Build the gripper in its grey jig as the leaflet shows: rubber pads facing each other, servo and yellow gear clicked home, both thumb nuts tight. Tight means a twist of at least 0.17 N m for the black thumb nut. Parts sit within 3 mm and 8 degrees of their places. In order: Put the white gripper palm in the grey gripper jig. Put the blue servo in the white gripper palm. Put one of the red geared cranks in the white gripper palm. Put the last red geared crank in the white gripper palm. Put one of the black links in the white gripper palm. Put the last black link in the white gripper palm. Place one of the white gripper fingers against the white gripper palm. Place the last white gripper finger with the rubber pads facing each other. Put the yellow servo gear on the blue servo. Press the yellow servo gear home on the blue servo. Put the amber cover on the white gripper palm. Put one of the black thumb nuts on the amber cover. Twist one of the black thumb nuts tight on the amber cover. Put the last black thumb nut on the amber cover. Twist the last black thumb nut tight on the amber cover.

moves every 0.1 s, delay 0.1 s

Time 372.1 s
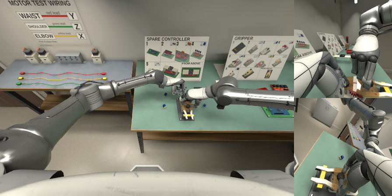C555 R559657341496600501406496535007t517533622i520566623m507547572r489545564e642568280 L554654359551577461417531453000t523452587i518446635m507453580r489457571e437604319 E500555

Rt503526488m500500497
Rt503526488m500501498r500501498
Rt503523491i503480490r500501499
R499502497t501510497i501491497
R499501498500499500500t500499500i501500500m500499501r500499501
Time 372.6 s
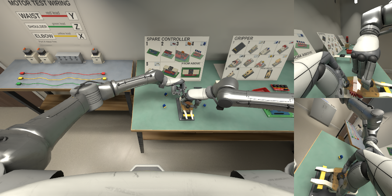C555 R559657341496600502407496537007t517533622i518566623m507548568r489546560e642568279 L554654358551577461417531453000t523452587i518447635m507453580r489457571e437604319 E500555

R500501499500497500500i501501500r500499501 Li497488502
R500501499500496500500t500499500e497494508
R499502499499492499500t500499500i500501500
R499501499499488499500t500497500i500502500
R499501499500485499500t499495500i500504501
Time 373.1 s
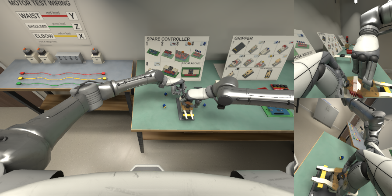C555 R559657341496600502405496530009t517532622i519568622m507547569r489545561e641566282 L554654359551577461417531453000t523452587i518446635m507453580r489457571e437604319 E500555

R499500500500484500500i500504501
R499500500499489500500t500498500i500503500
Ri499501500m500500503r500499503
R500499500500499500500t500501500m500500507r500499506
Rr500499506
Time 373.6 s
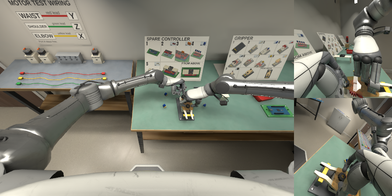C555 R559657341496600500401496510016t516527622i519573623m507547571r489545563e639564287 L554654359551577461417531453000t523452587i518446635m507453580r489457571e437604319 E500555

Ri499501500m500500507r500499506
Rt500501500i499500501m500500505r500499505
R499500500500506500500t501504500i500496501
R499501500500512500500t501505500
R500500500500510500500t501505500i501494500
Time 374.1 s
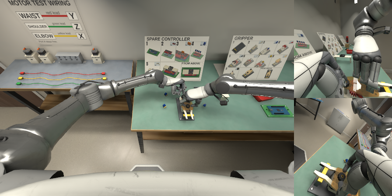C555 R559657341496600501401496513014t516529622i518572624m507547580r489543571e639564286 L554654359551577461417531453000t523452587i518446635m507453580r489457571e437604319 E500555

R499499500500505500500t500502500i500499499
R499500500500503500500t500508498i501491496m500500499r500500499
R499500499500502500500t501518493i503482490m500500497r500500497
R500500499500503500500t503527488i505474485m500500496
R499501499500506500500t502523490i504478488r500500497
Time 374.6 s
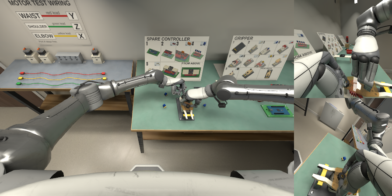C555 R559657341496600501403496524007t517533622i518567622m507547578r489543570e640564284 L554654359551577461417531453000t523452587i518446635m507453580r489457571e437604319 E500555

R499502498500515500500t502522491i504480491m500500497r500500497e506518483
R499502496500526500500t502523491m500500497r500500497
R499502495500532500500t503524490i501480490m500500497r500500497
R499502496501525500500t503525490m500500497r500501497 Li497488502
R499503498501515500500t503525489i504478488m500500497r500501497
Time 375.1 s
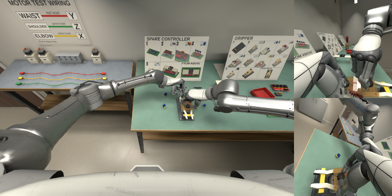C555 R559657341497600502416496554007t517533622i519567623m507547574r489543566e643574274 L554654359551577461417531453000t523452587i518446635m507453580r489457571e437604319 E500555

R499503499500507500500t503526489i505477487m500500497r500501497
Rt503526489m500501497r500501498
Rt503526489r500501498
Rt503526489m500501498r500501499
Rt502522491i503481490r500501499
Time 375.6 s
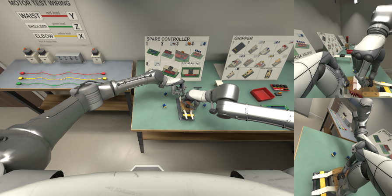C555 R559657341497600503424496565007t517533622i519567623m507548569r489545561e643580270 L554654359551577461417531453000t523452587i518446635m507453580r489457571e437604319 E500555

R499502499t501509498i501492497m500500501
R500502500500500500500t500499500i501500500r500499501
R500502500500498500500i500501500r500499501 Li497488502
R500502500500495500500t500499500
R500501500500489500500t500499500i500502500
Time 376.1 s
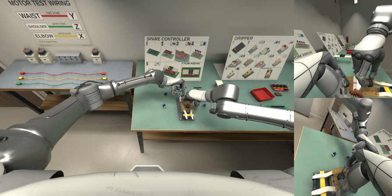C555 R559657341497600503422495563009t517532622i519567623m507548569r489545562e643579271 L554654359551577461417531453000t523452587i518446635m507453580r489457571e437604319 E500555

R500501500500483499500t500497500i500504500
R500501500499475499500t499495500i499505500
R500501501499469500500e489462538
R500499502499466500500t500499500i500503500
R498498500499464500500i500501500m500499505r500499505
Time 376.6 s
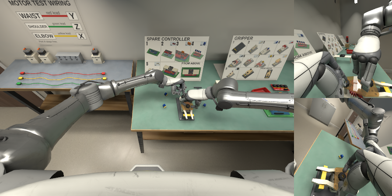C555 R559658341496600502404496527017t516527622i518573623m507548570r489545562e640564285 L554654359551577461417531453000t523452587i518446635m507453580r489457571e437604319 E500555

R497497499499464500500m500499507r500499506
R497497500499468500500i500500501m500499508r500499506
R497498500499478500500i500500501m500500506r500499505
R498499500499489500500
Rr500500503
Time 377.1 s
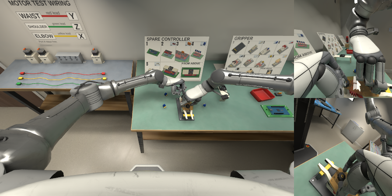C555 R558657341496600500403496478015t516528622i518574624m507547578r489543569e635566293 L554654359551577461417531453000t523452587i518446635m507453580r489457571e437604319 E500555

hold
hold
hold
hold
R500500500500503500500t500503500i500496500
R500500500500505500500t500504500i500495500
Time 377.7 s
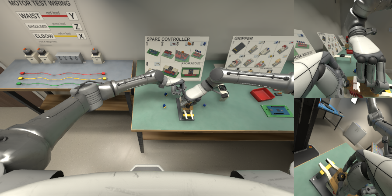C555 R558657341496600499403496475015t516528622i518573624m507547580r489543571e634566293 L554654359551577461417531453000t523452587i518446635m507453580r489457571e437604319 E500555

R500500499500504500500t501504500i501495500
Rt501504500i501495500
R500500500500502500500t500500501i500499499
R500500500500503500500t500509497i501490495m500500499r500500498
R500501500500504500500t502519493i504481490m500500497r500500497
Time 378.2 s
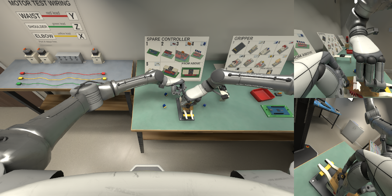C555 R559657341496600499402496482009t517532622i518568623m507547579r489544571e635566292 L555654359551577461417531453000t523452587i518446635m507453580r489457571e437604319 E500555

R500501499500507500500t503526489i505475486m500500496r500500497
R500501499500518499500t502523491i503479489r500500497
R501502498500530499500t502524491i502478489m500500497r500500497
R501502496500532500500t503525490i502478488m500500497r500500497e511492484
R500502496500522501500t503526489i500477487m500500497r500501497e508496488
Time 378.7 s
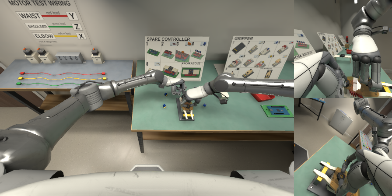C555 R559657341497600501401497513007t517533622i521566622m507547575r489544566e638564288 L555654359551577461417531453000t523452587i518446635m507453580r489457571e438605319 E500555

R499502496500512501500t503526488i504478488m500500497r500501497e504501493
Rt503526488m500500497r500501497
Rt503526488m500500497r500501497
Rt503527488m500501497
Rt503526488r500501498
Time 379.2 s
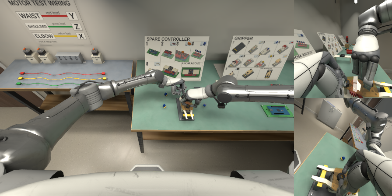C555 R558657341496600502404496527007t517533622i519566622m507547570r489545562e640562285 L554654359551577461417531453000t523452587i518446635m507453580r489457571e437604319 E500555

Rt502517494i503486494r500500499
R500502498499500500500t500503499i500497499m500499501r500500501
R500501499499499500500t500499500i500501500
R500502499500497500500
R500502499500495500500t500498500i500501500m500500501
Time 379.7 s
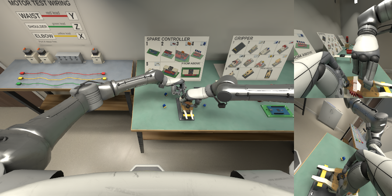C555 R559657341496600501403496526008t517532622i518567622m507547569r489545562e640562285 L554654359551577461417531453000t523452587i518446635m507453580r489457571e437604319 E500555

R500501499500492500500i500502500
R500501500500488499500t499496500i499504500
R499501500500483499500
R498500500499480500500t500498500i500503501
R499499500499481500500
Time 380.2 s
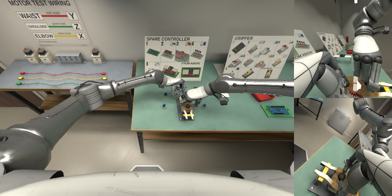C555 R559657341496600501400496505014t516528622i518571622m507547570r489546562e638562289 L554654359551577461417531453000t523452587i518446635m507453580r489457571e437604319 E500555

R499499500499486500500i500501501m500500504r500498504
R499499500500493500500m500500507r500499506
Ri499501500r500498507
Rm499500505r500500505
Ri500501500m499500503
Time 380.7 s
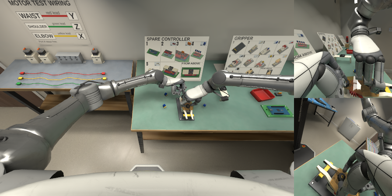C555 R558657341496600500401496488015t516528622i518572623m507547577r489543569e636564292 L554654359551577461417531453000t523452587i518446635m507453580r489457571e437604319 E500555

Rm500500503r500500502
hold
R500501501
hold
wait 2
R500500500500503500500t500502500i500498500
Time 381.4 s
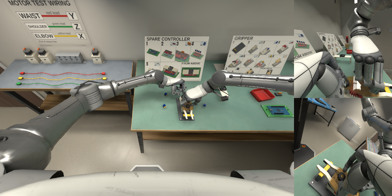C555 R559657341496600500401496488015t516528622i518573623m507547580r489543571e636564292 L554654359551577461417531453000t523452587i518446635m507453580r489457571e437604319 E500555

R500500500500506500500t501504500i500496500
R500500499500506500500t501504500
Rt501504500i501496500
R499500500500502500500t500501500i500501500
R499500500500503500500t500509498i501491497m500500499r500500499
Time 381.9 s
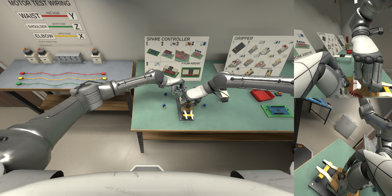C555 R559658341496600500400496495010t517532622i518570623m507547580r489543571e637563291 L554654359551577461417531453000t523452587i518446635m507453580r489457571e437604319 E500555

R499500500500504500500t502518494i503482492m500500496r500500497
R500500499500507500500t502522491i504479489
R500501499500516499500t501519493i503483492m500500496r500500497e505492494
R501502498500525499500t502521492i504483492m500500497r500500497
R500502496500529500500t502525490i504480490m500500497r500500497e511506480 Li497489502
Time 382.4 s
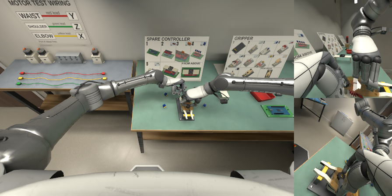C555 R559658341496600500400496508007t517533622i519567622m507547576r489543568e638562289 L555654359551577461417531453000t523452587i518446635m507453580r489457571e437604319 E500555

R499502495500524501500t502525489m500500497r500500497e511519476
R498502495500515501500t502525489m500500497r500501497e508521480
R499502497t502525489m500500497r500501497e504515488
R499502498500503500500t503525489m500500497r500501497e501509495
Rt503525489i504479488m500501497
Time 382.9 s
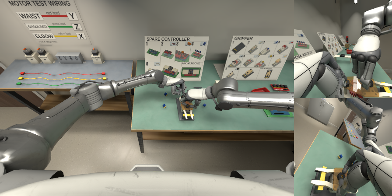C555 R559657341496600502409496541007t517534622i519567622m507547571r489544563e642567280 L554654359551577461417531453000t523452587i518446635m507453580r489457571e437604319 E500555

Rt503525490i504479489r500501498
Rt502523491i503481490r500501499
R499502499500500500500t501511496i502491496 Li497488502
R500502500t500500499i501500500m500499501r500499501
R500501500500498500500t500499500i501501500
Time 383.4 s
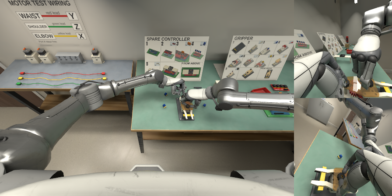C555 R559657341496600502409496541008t517533622i519567622m507548569r489545561e642567280 L554654359551577461417531453000t523452587i518446635m507453580r489457571e437604319 E500555

R500501500500496500500i500501500
R500501500500493500500t500499500i500502500
R499501500500491500500t499498500i499503500
R499501500500486499500t499496500i499504500
R500501500500481499500i499503501
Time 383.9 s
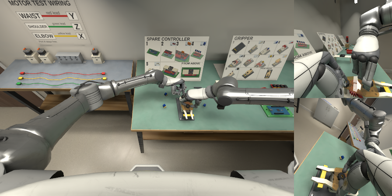C555 R559657341496600502405496530011t516531622i519570622m507547569r489544562e641563284 L554654359551577461417531453000t523452587i518446635m507453580r489457571e437604319 E500555

R499499501499480500500
R498498500499483500500m500500504r500499504
R498498499499489500500m500500506r500499506
Ri500501500m500500507r500499506
Rm500500506r500500505
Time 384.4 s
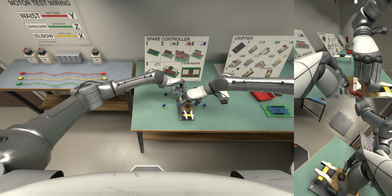C555 R559657341496600500400496503015t516528622i518572623m507547574r489543566e637561290 L554654359551577461417531453000t523452587i518446635m507453580r489457571e437604319 E500555

Rm500500505r500500504
hold
Ri500500501
Rt500500501
R500496500t499496500i499504500 L499502500
R499489500t499493501i499508500 L499493500e498492505
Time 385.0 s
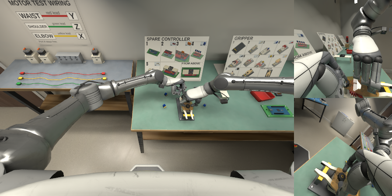C555 R559657341496600500400496503016t516528622i518573624m507547580r489543571e637561290 L554654359551577461417531453000t523452587i518446635m507453580r489457571e437604319 E500555

R501481497500501501500t499492500i499508500 L494484499502497501500
R504476490500504502500 L481479496505492501500i500502500
R505474483501506502500 L470479490507489501500i501507498e453492498
R508473478501509503500 L466478485508488500500i501508498e455528473
R513474474501512506500 L463479484509485500500e465560448
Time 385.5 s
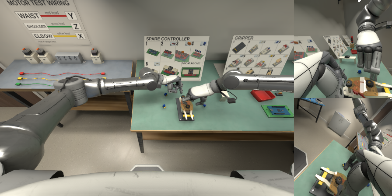C556 R560647336493600501401493509028t515520622i517581624m507547580r489543571e641555283 L546646357553581473422533446000t523452587i518444636m507453580r489457571e423598320 E500555

R518475472501515508500 L459481488510482502500e474562441
R526476475503522510500 L453479489511479504500
R534478479505529513500 L447476488512477505500
R534482487506529513500 L449479488512478505500
R529487497506524510500 L456486490510481505500
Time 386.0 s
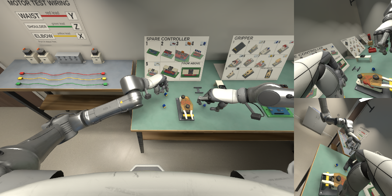C555 R573634325478597513414475544028t515520622i517582624m507547580r489543571e649539258 L522634353551585508443542429000t523452587i518448635m507453580r489457571e408625293 E500555

R524491505505520508500e503494476 L463493493507484505500
R525491509505519507500e502496479 L464495494507484506500
R529488515506520507500e501494483 L458493491509481508500
R533485522507521506500 L450491487510478509500
R531486524507518505500 L450491487510478509500
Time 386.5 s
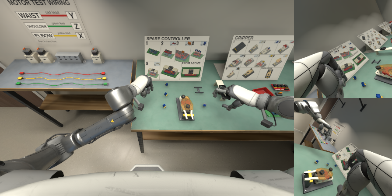C555 R588627331473591532441459569028t515520622i517582624m507547580r489543571e650533244 L501629349535586536462548421000t523452587i518448635m507453580r489457571e405636273 E500555

R525489523506514504500 L458492490508481508500
R517492518504509502500 L469493494506486507500
R511495512503506501500 L479496497504490505500
R505497505 L488498498
hold
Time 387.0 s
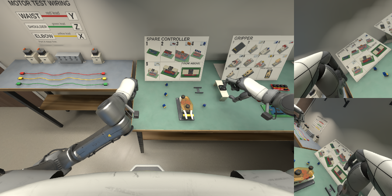C555 R598623341475587543457450575028t515520622i517582624m507547580r489543571e650532243 L484625347515584553477555419000t523452587i518448635m507453580r489457571e405641260 E500555

L497500498500499501500
R499499499 L498500499
hold
hold
hold
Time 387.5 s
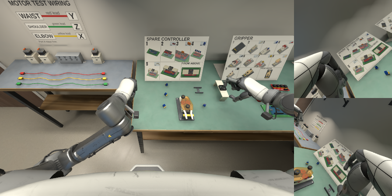C555 R598623341475587544457450575028t515520622i517582624m507547580r489543571e650532244 L483625347514584553478555419000t523452587i518448635m507453580r489457571e405641259 E500555

R498498498 L499500499
L499500500
hold
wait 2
Lt500500502i500497501m500500501
Lt498502519i499482504m499499512r500501505
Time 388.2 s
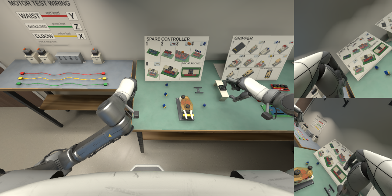C555 R598623341475587544457450575028t515520622i517582624m507547580r489543571e650532244 L483626347514584553478555419000t523452587i518448635m507453580r489457571e405641259 E500555

Lt493519540i500461504m499490533r500499525
Lt489543544i502450500m499460550r498471553
Lt489554527i503459497m500444542r498442554
Lt493538509i504477497m501453521r498433532
Lt497519499i503487497m501476504r502462509
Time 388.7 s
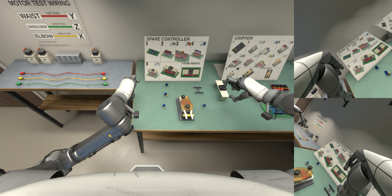C555 R598623341475587544457450575028t515520622i517582624m507547580r489543571e650532244 L483626347514584553478554419079t510498635i520396637m506409635r487419631e405641259 E500555

Lt499507498i504494498m501485499r502483498
Li503496499r502493499
hold
Lm500498500
hold
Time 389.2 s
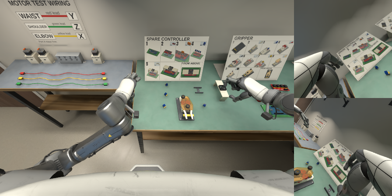C555 R598623341475587544457450575028t515520622i517582624m507547580r489543571e650532244 L483626347514584553478555419104t509510633i525387635m507387635r489387632e405641259 E500555

hold
hold
hold
hold
hold
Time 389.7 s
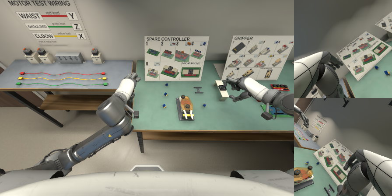C555 R598623341475587544457450575028t515520622i517582624m507547580r489543571e650532244 L483626347514584553478555419104t509510633i525387635m507387635r489387632e405641259 E500555

hold
hold
hold
hold
hold
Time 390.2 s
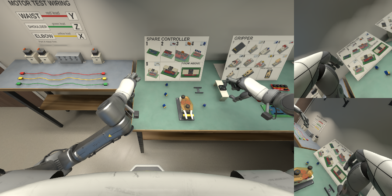C555 R598623341475587544457450575028t515520622i517582624m507547580r489543571e650532244 L483626347514584553478555419104t509510633i525387635m507387635r489387632e405641259 E500555

done
